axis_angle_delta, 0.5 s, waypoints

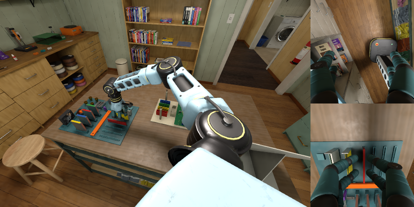R 539 -331 98, -1 1 -100, -35 94 1, 16, tips 19 -16 131, 19 17 131, -19 16 131, -19 -16 131. L 300 358 231, 0 0 -100, 0 -100 0, 112, tips 19 66 131, 19 -66 131, -19 -66 131, -19 66 131. Base. Head -55 44. Camera 100 -67 658, 41 -59 -70, -82 -57 0

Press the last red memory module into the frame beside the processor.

right position: 4.0 2.2 -2.1; rotation: -0.36 -0.92 -0.17 0.7; gripper: 1.6; thumb: 0.0 0.0 0.0; index: 0.0 0.0 0.0; middle: 0.0 0.0 0.0; ring: 0.0 0.0 0.0
left position: 0.0 0.0 0.0; rotation: -0.43 0.90 0.01 0.1
base: 0.0 0.0 0.0
